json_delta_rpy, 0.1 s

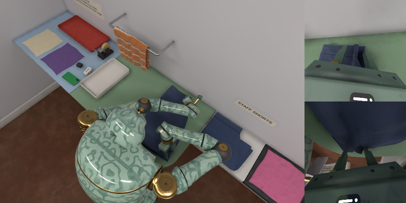R 304 -153 25, -19 -33 -92, 98 -6 -18, 50. L 694 -49 34, 68 39 -62, -4 -83 -56, 50. Base. Camera 18 -254 1129, 40 32 -86, 62 -79 -1

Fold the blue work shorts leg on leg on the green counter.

{"right": {"position": {"x": -0.4, "y": -0.6, "z": 6.1}}, "left": {"position": {"x": -2.0, "y": -3.8, "z": 2.4}, "rotation": {"roll": -2.2, "pitch": 0.1, "yaw": 0.0}}}
